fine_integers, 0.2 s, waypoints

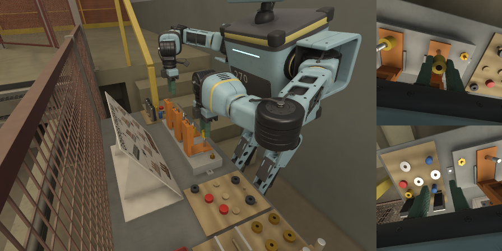R 366 -267 161, 0 0 -100, -1 100 0, 37. L 356 89 110, 0 1 -100, 0 100 1, 24. Base. Camera 660 674 546, -32 -79 -52, -92 39 -4
36558,-26723,16102,91,-31385,-36,3731,35610,8938,11024,51,-31377,-120,2360,0,0,0

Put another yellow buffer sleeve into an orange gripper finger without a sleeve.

36557,-26728,16093,95,-31384,-22,3731,35610,8937,9806,51,-31375,-121,0,-17,12,0
